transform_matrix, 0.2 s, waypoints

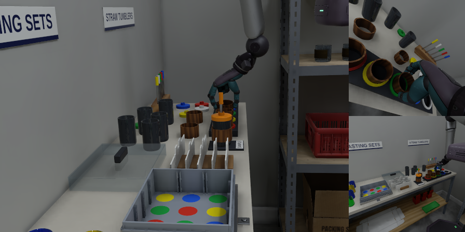R 431 -159 56, -1 -14 -99, 99 -11 1, 52, tips 15 12 124, 25 79 125, 5 79 125, -10 43 56, -22 42 51. Base. Camera 373 1251 385, 16 -95 -25, -99 -16 -5
matrix: 0.110 0.994 -0.010 0.431 0.984 -0.110 -0.143 -0.159 -0.144 0.006 -0.990 0.056; gripper: 0.052; thumb: 0.015 0.012 0.124; index: 0.025 0.079 0.125; middle: 0.005 0.079 0.125; ring: -0.010 0.043 0.056; little: -0.022 0.042 0.051
base: 0.000 0.000 0.000

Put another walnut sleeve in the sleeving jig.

matrix: 0.109 0.994 -0.009 0.431 0.984 -0.110 -0.143 -0.156 -0.143 0.007 -0.990 0.052; gripper: 0.037; thumb: 0.016 0.027 0.122; index: 0.024 0.071 0.124; middle: 0.005 0.072 0.124
